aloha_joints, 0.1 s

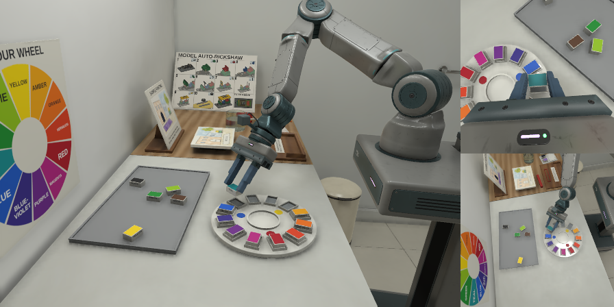R joints 39 60 59 131 41 -23 76, 513 170 74, 41 48 -78, 77 -63 1, 36. Torso joints 536. Base. Camera 421 924 463, 13 -92 -37, -99 -16 4
[0.688, 1.053, 1.028, 2.286, 0.722, -0.408, 1.335, 0.33, 0.536, 0.000, 0.000, 0.000]

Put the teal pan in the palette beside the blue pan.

[0.713, 1.096, 1.028, 2.300, 0.705, -0.426, 1.305, 0.29, 0.536, 0.000, 0.000, 0.000]
